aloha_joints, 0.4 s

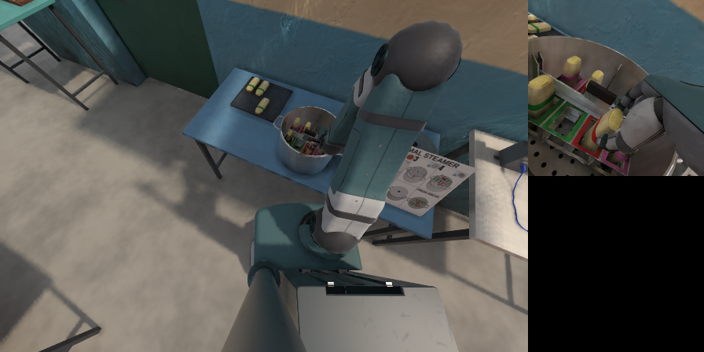R joints 12 29 141 -32 22, 489 -65 188, 17 19 -97, 87 -49 5, 25, tips 15 19 125, 15 73 125, 6 45 65. Torso joints 721. Base. Head 0 66. Camera 0 173 890, 41 0 -91, 0 -100 0
[0.212, 0.510, 2.460, -0.564, 0.381, 0.26, 0.015, 0.019, 0.125, 0.015, 0.073, 0.125, 0.006, 0.045, 0.065, 0.721, 0.000, 0.000, 0.000, 0.004, 1.150]

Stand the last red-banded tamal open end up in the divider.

[0.215, 0.594, 2.440, -0.631, 0.379, 0.11, 0.016, 0.024, 0.124, 0.016, 0.068, 0.124, 0.006, 0.045, 0.065, 0.721, 0.000, 0.000, 0.000, 0.003, 1.150]
